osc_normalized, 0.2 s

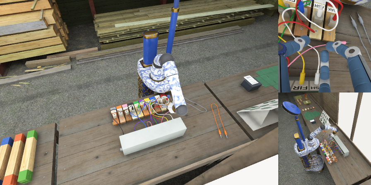R 429 -54 151, -63 11 -77, 29 95 -10, 26, tips 0 -39 147, 10 5 147, -10 6 146. Base. Camera 962 -458 1092, -61 18 -77, 31 95 -3

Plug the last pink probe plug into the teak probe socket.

[-0.035, 0.102, -0.052, -0.050, -0.061, -0.413, 0.64, 0.000, 0.000, 0.000, 0.000, 0.000, 0.000, 0.000, 0.000, 0.000, 0.000, 0.000, 0.000]
